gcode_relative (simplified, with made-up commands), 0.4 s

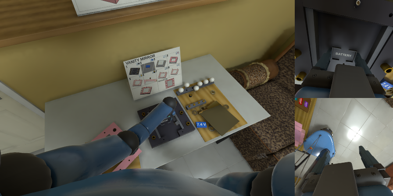R 33 -512 116, 0 0 -100, -40 -92 0, 94. L 481 -100 22, -1 0 -100, 42 -91 -1, 74. Base. Camera 103 1 884, 54 3 -84, 5 -100 0

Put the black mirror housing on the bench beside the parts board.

T2 G91 G1 X0.1 Y-1.3 Z-6.7 A0.0 B0.0 C0.0 S64.4
